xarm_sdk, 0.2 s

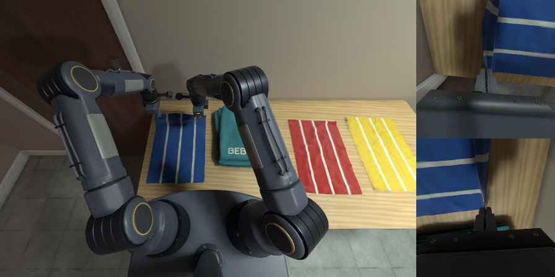R 579 44 888, 10 0 -100, 100 0 10, 2. L 584 256 889, 6 0 -100, -100 0 -6, 2. Base. Head 0 60. Camera 41 1 1591, 49 0 -87, 0 -100 0
right.set_servo_cartesian([578.9, 44.0, 888.1, 174.3, -0.3, 90.0])
right.set_gripper_position(14)
left.set_servo_cartesian([583.8, 255.5, 889.4, -176.6, -0.1, -90.0])
left.set_gripper_position(16)
base.move(0.0, 0.0, 0.0)
head.move(-0.1, 60.3)

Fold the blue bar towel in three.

right.set_servo_cartesian([559.2, 43.8, 897.8, 171.6, -0.2, 90.0])
right.set_gripper_position(0)
left.set_servo_cartesian([563.8, 255.5, 899.5, -173.9, -0.1, -90.0])
left.set_gripper_position(0)
base.move(0.2, 0.0, 0.0)
head.move(0.0, 60.3)
